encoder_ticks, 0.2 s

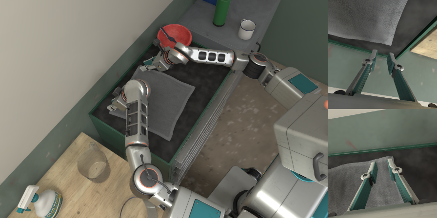R joints 93 12 -73 59 -144 75 11, 860 -65 73, 68 20 -71, 28 -96 0, 28. L joints 109 18 -99 64 -134 91 -141, 814 195 72, 54 17 -83, -29 96 0, 27. Torso joints 241. Camera 241 485 1126, 32 -36 -88, -74 -67 0
3109,2180,1212,2717,412,2902,2177,28,3288,2251,919,2781,522,3081,448,27,241

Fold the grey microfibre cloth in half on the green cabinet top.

3107,2178,1211,2715,414,2898,2178,28,3283,2250,920,2777,518,3072,452,27,241
